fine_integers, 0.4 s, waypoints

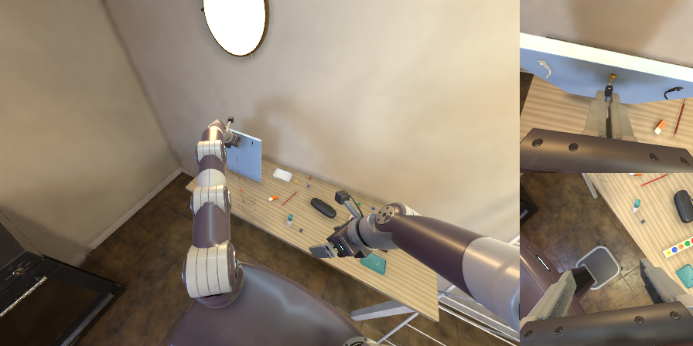R 276 -29 458, 9 34 -93, 90 -44 -7, 94. L 652 536 299, 57 0 -82, 0 -100 0, 9. Base. Camera 11 40 967, 58 32 -75, 48 -88 0
27558,-2937,45777,-24437,-15006,-3850,9400,65173,53572,29871,29953,2,9413,892,0,0,0

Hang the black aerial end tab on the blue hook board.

27550,-2953,45779,-24433,-15004,-3854,9400,65536,53565,29529,29958,-5,9436,1,13,-2,0
